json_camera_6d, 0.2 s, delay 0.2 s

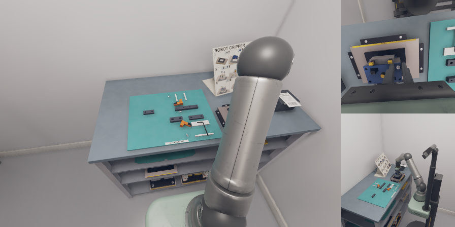R 380 -26 771, 0 66 75, -99 9 -8, 19. Base. Head -9 49. Camera 660, 0 -66 -75
{"arm": {"position": [0.380, -0.026, 0.771], "rotation": [0.123, 0.745, -0.656, -0.992, 0.091, -0.082], "gripper": 0.019}, "base": [0.000, 0.000, 0.000], "head": [-0.152, 0.850]}

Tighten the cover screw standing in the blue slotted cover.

{"arm": {"position": [0.380, -0.027, 0.770], "rotation": [0.189, 0.737, -0.649, -0.982, 0.141, -0.126], "gripper": 0.024}, "base": [0.000, 0.000, 0.000], "head": [-0.154, 0.849]}
